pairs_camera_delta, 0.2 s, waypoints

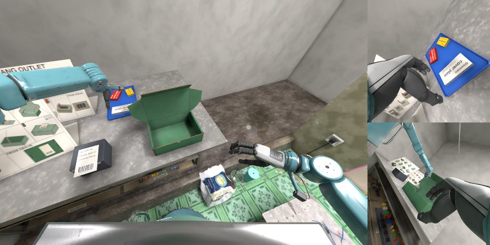R 204 128 465, -61 25 75, -67 -67 -32, 50, tips 15 14 124, 21 79 126, 4 80 125. L -399 -108 645, -23 70 68, 41 70 -58, 76, tips 15 -1 124, 21 -92 125, 4 -92 125. Base. Head 0 50. Camera 1392, 0 -64 -77

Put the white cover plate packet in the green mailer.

R: position x=+1 y=+0 z=+0 grip=+1 thumb thumb_x=+0 thumb_y=-1 thumb_z=+0 index index_x=+0 index_y=+0 index_z=+0 middle middle_x=+0 middle_y=+0 middle_z=+0 | L: position x=+1 y=+0 z=-1 rotation rx=+0.1 ry=+0.0 rz=+0.1 thumb thumb_x=+0 thumb_y=+0 thumb_z=+0 index index_x=+0 index_y=+1 index_z=-1 middle middle_x=+0 middle_y=+0 middle_z=+0 | base forward=+8 left=+30 turn_left=-4.2
